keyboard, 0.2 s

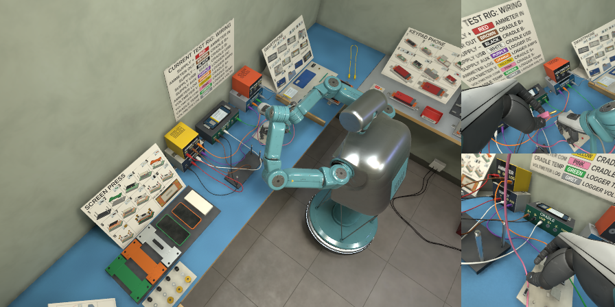R 182 1417 984, -18 94 -30, -85 1 52, 11, tips 15 29 124, 15 65 125, 6 44 74. L 172 1176 948, 24 94 24, 71 0 -70, 0, tips 8 -35 124, 17 -54 126, 6 -46 63. Base. Camera 1474, -1 85 53, 100 1 0

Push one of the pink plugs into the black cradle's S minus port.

R> a5 f8 s6 q1 x1
